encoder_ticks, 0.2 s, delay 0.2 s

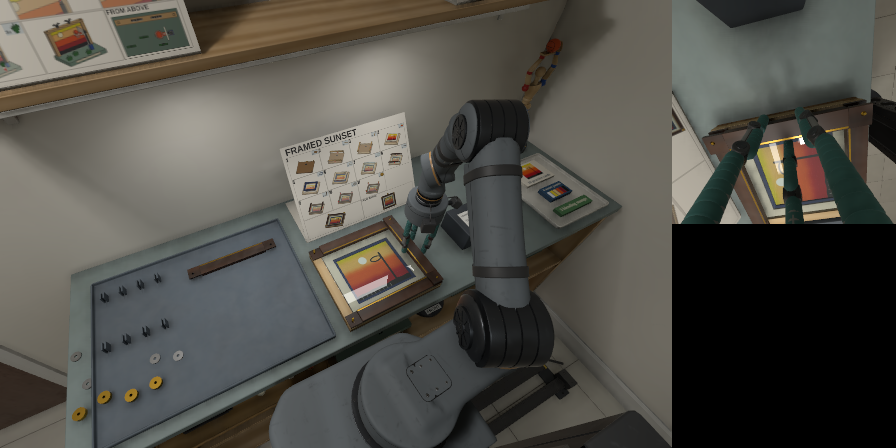R joints 86 -62 49 104 -8 32 -154, 416 -315 51, 0 0 -100, -85 -52 0, 48. Torso joints 755. Base. Head -26 50. Camera 9 136 825, 58 -28 -77, -43 -90 0
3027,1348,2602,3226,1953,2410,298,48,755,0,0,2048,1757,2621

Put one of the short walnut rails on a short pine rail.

3028,1351,2619,3222,1957,2396,298,39,756,0,0,2048,1758,2621
